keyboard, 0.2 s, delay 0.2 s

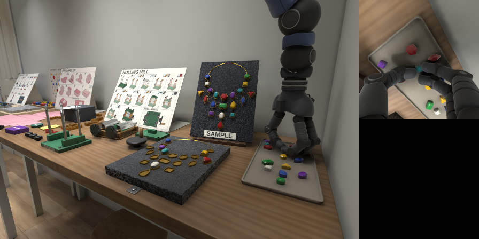R 310 219 515, 0 100 -1, 34 -1 -94, 5, tips 0 -16 159, 15 14 161, -15 8 158. Base. Camera 228, 0 23 97, 100 1 0

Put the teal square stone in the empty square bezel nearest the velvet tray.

> a3 r11 s2 e3 x5 thumb 0 1 -1 index 0 -1 -1 middle 0 -1 0
